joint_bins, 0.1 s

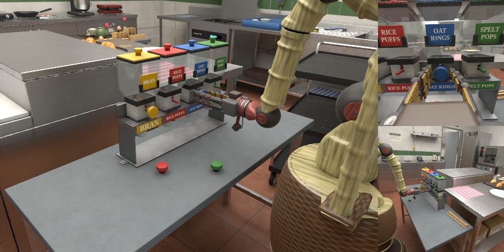R joints -1 -16 76 111 -2 -80 -1, 569 20 189, 100 5 -1, 5 -100 2, 52. Torso joints 110. Base. Camera -149 815 566, 64 -64 -43, -70 -72 3

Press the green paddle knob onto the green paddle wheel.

128 124 127 134 128 129 130 101 128 128 128 128
